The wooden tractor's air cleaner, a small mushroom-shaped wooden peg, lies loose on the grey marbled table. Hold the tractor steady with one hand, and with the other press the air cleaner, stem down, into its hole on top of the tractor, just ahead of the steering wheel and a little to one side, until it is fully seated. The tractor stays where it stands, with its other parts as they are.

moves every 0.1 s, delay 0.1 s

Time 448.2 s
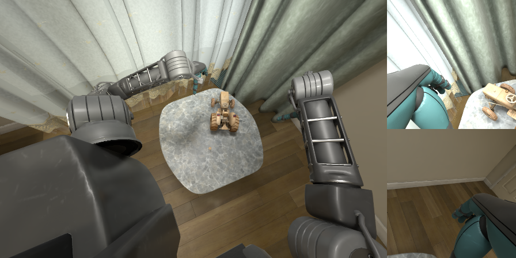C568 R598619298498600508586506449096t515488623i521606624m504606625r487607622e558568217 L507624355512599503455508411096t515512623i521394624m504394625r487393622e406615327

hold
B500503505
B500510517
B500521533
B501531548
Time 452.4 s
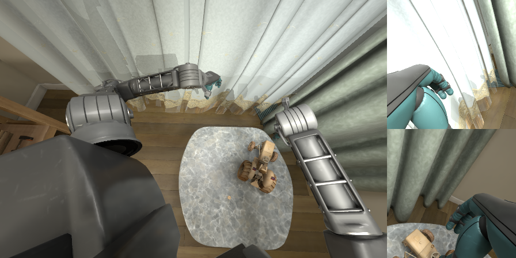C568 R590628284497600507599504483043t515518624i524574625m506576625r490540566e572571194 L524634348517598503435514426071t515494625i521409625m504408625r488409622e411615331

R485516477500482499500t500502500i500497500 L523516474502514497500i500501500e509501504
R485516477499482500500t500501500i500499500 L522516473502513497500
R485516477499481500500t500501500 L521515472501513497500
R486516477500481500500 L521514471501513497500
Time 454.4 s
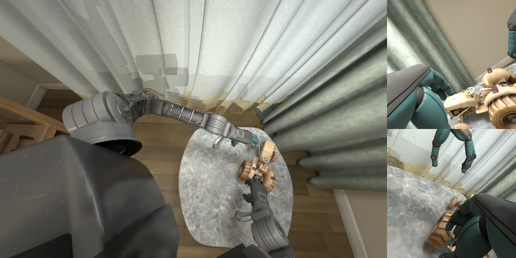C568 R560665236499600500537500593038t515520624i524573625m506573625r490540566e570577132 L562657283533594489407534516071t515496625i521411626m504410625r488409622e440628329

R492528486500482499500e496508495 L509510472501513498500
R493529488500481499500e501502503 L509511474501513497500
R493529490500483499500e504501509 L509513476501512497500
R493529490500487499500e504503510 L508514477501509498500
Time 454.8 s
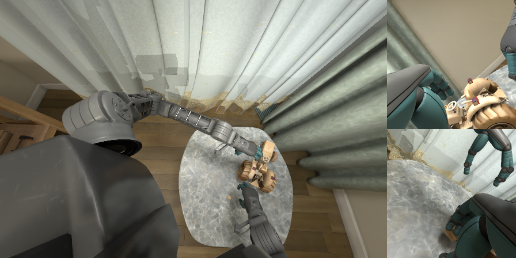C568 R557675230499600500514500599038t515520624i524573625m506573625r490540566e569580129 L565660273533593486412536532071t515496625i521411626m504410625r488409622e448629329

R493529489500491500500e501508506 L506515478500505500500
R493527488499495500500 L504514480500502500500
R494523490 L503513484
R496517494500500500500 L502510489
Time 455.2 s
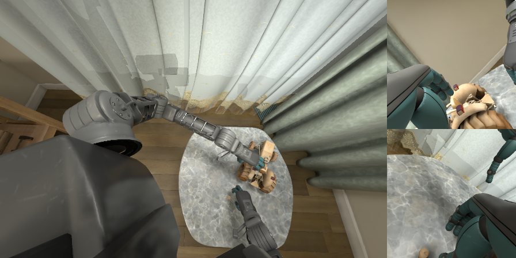C568 R553689225500600500496500600038t515520624i524573625m506573625r490540566e569584132 L569667262533593483418537543071t515496625i521411626m504410625r488409622e454631326

R498511496 L502506494
R499505498 L501503498
hold
L500500500
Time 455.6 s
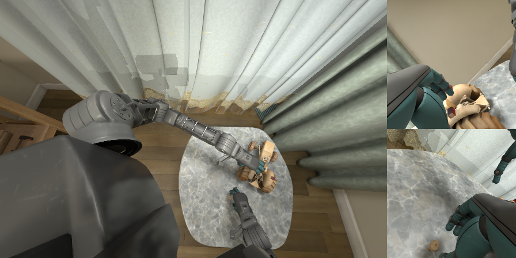C568 R552694223500600500496500600038t515520624i524573625m506573625r490540566e567588131 L570670259534593483418537543071t515496625i521411626m504410625r488409622e455633322

hold
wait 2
R501500500
hold
L501500500
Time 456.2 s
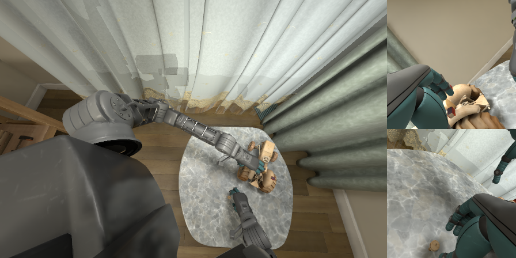C568 R552694223500600500496500600038t515520624i524573625m506573625r490540566e567587131 L570670259534593483418537543071t515496625i521411626m504410625r488409622e455633322

hold
hold
R498504501t500502500i500497500m500497500 L501504498
R496509501t500504500i500498500m500498500 L502509496
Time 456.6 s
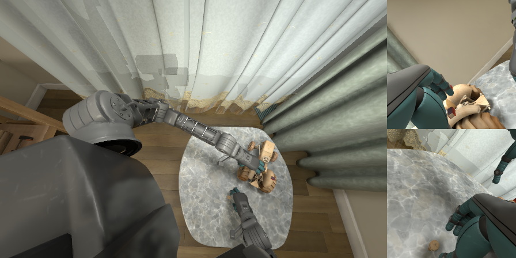C568 R552694223500600500496500600038t515520624i524573625m506573625r490540566e567587131 L570670259534593483418537543071t515496625i521411626m504410625r488409622e455633322

R495514500t501510498i499495499m500495499r500500498 L504514493
R495517500t500504499i500498499m500498499r500500499 L505516493
R497516500t500499500i500500501m500499500r500500501 L505515494499500500500
R499513500i500502501m500501501 L505513497
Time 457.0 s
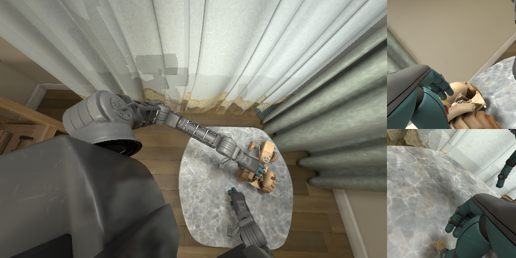C568 R551699223500600500496500600026t516527623i523568625m506569625r490540565e566592132 L571675256533593483418537543071t515496625i521411626m504410625r488409622e456635319

R499509501r500500501e495510498 L504510498
R500506500e495509497 L502506498
R500503499 L500503499
R500501500 L500501500
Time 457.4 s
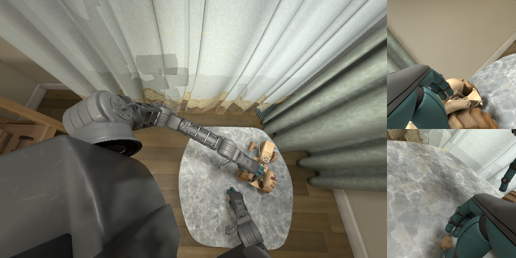C568 R550703223500600500496500600031t515524624i523570626m506570626r490540566e564596131 L573679255533593482418538542071t515496625i521411626m504410625r488409622e458636318

hold
hold
Rt500504501i500494500m500494500
hold
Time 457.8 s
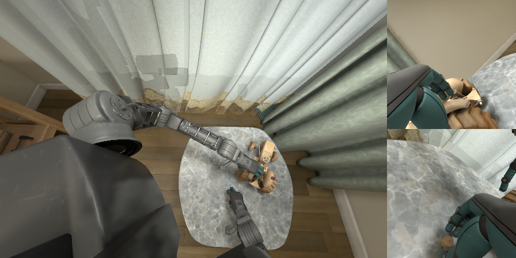C568 R550704223500600500496500600031t515524624i523570626m506570626r490540566e564597131 L573680255533593482418538542071t515496625i521411626m504410625r488409622e458636318

Rt500505500i500494500m500494500
Rt500506500i500494500m500494500
Rt500506500i500494500m500494500
Rt500505500i500494500m500494500
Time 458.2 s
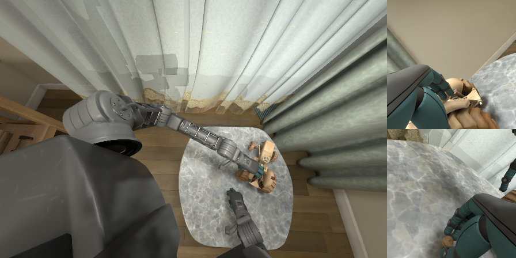C568 R550704223500600500496500600018t515530625i523563626m506562626r490540566e564597131 L573679255533593482418538542071t515496625i521411626m504410625r488409622e458636318

Rt500501499i500498499m500494499
Rt500505499i500497499m500498499
Rt500510497i499496498m500498498r500500498
Rt501514496i499494498m500497498r500500497
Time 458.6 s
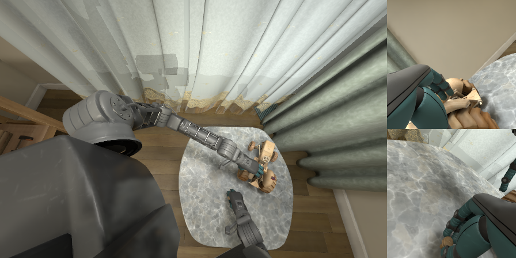C568 R550704223500600500496500600013t515530625i524559626m506558626r490540566e564597131 L573679255533593482418538542071t515496625i521411626m504410625r488409622e458636318

Rt501511497i499495498r500500497
Rr500500497
Rr500500497
Rr500500497
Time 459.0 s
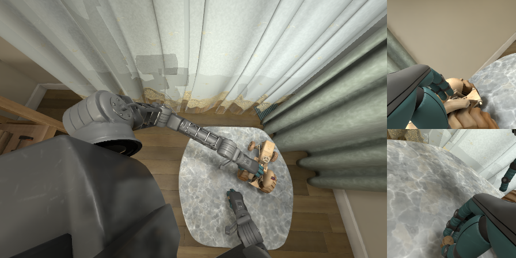C568 R550704223500600500496500600012t515533624i524560625m506559625r490540563e564597131 L573680255533593482418538542071t515496625i521411626m504410625r488409622e458636318

Ri499494498m500495498r500500497
R500498500r500501497 Lt500496500i500503500m500505500r500505500
R500490500t502511497r500501497
R502480500 Lt500496500i500503500m500505500r500505500
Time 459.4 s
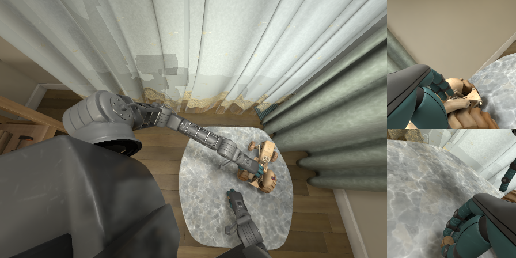C568 R550703223500600500496500600011t515533625i524559625m507559625r490541559e564596131 L573680255533593482418538542069t515495625i521411626m504412625r488411622e458636318

R507468499500502500500r500501498 Lt500496500i500504500m500505500r500505500
R513461498500504500500 Lt500496500m500505500r500505500
R522459496500507500500t501512497r500502499 Lt500496500i500504500m500505500r500505500
R532460495500509500500 Lt500496500i500504500m500505500r500505500
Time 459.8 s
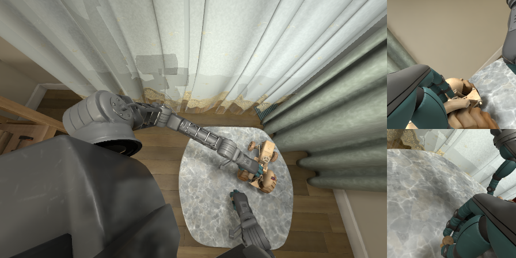C568 R553691223500600500498500600011t516533625i524559625m507558625r490542556e566588127 L573680255533593482418538542058t515490625i521416626m504419625r488418622e458636318

R538464495500510501500i499493498 Lt500496500i500504500m500505500r500505500
R542467495500511501500t501512496m499494497 Lt500496500i500505500m500500499r500505500
R543469495500511500500 Lt500501500i500505500m500499500r500505500
R543470496500510500500 Li500505500r500501500
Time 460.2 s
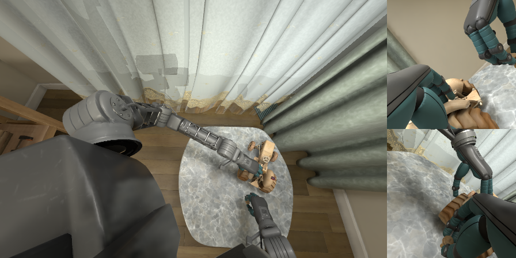C568 R568676221500600500513500599011t515533625i525560626m506558625r490544556e566575123 L573679255534593482418538542051t515487625i521421626m504421626r488423622e458636318

R544473503500510500500 Li500506500
R545476513500511500500e509482513 Lt500498500i500502500m500501500
R541483525500511500500i498492498m500496499 Lt501490499i500505499m500503499r500502500
R538490535500510500500 Lt501482498i500509498m500505499
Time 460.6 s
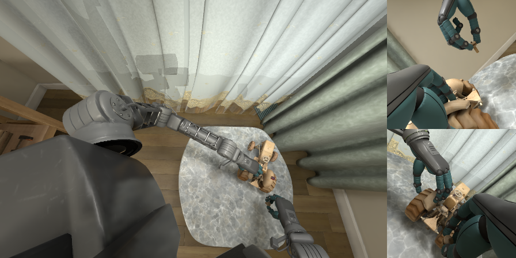C568 R587664222499600500528500596010t516534624i525560626m506557625r490544556e567567124 L573679255534593482418538542051t515488625i521425626m504420626r488424622e458636318

R533496541500510500500 Lt501479496i500512497m500506498r500504499
R531499543500510499500 Lt501480497m500505499
R527501545500511499500 Lt502479496i499514497m500507499
R523503547500511499500
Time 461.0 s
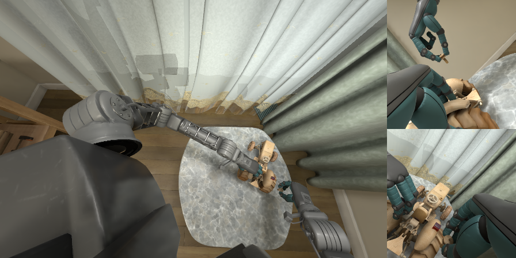C568 R602662239499600500542500591010t516534624i525560626m506557625r490544556e574568140 L573680255534593483418538542046t514485624i521426625m504422625r487424622e458636318

R517507550500510499500i498491497
R510510550500509499500e505514552
R502513547
R497513542
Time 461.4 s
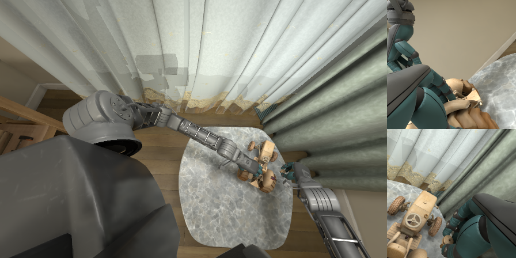C568 R609664259499600500555500583010t515534624i525560626m506557625r490544556e577573160 L573680255534593483418538543046t514485624i521426625m504423625r487424621e458636318

R495512534
R495510526
R497507518
R497505513
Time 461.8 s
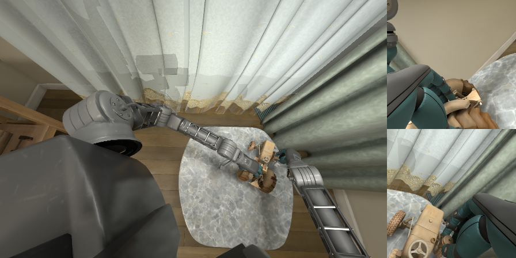C568 R608669275500600500556500583010t515534624i525560626m506557625r490544556e576578175 L573679255534593483418538543046t514485624i521426625m504423625r487424621e458636318

hold
R499500502
hold
R500500500
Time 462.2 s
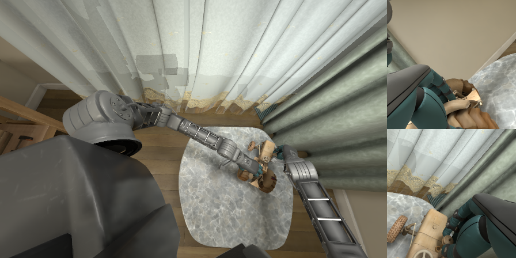C568 R607670278500600500556500583010t515534624i525560626m506557625r490544556e575580179 L573679255534593483418538543046t514485624i521426625m504423625r487424621e458636318

hold
R500502499501500500500
R500504499502500499500
R500504498502500498500t502512496i497490496
R499504499502500498500
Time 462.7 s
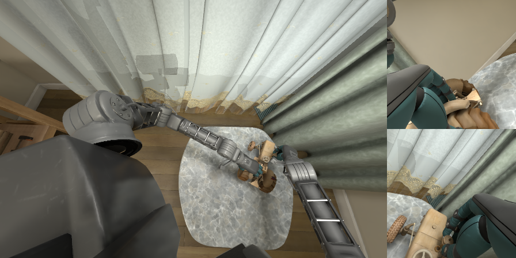C568 R607671278501600502556498583010t515534624i525560626m506557625r490544556e575580178 L573679255534593483418538543046t514485624i521426625m504423625r487424621e458636318

R499504499503500499500
R499504499503500499500
R500504498
R500503499
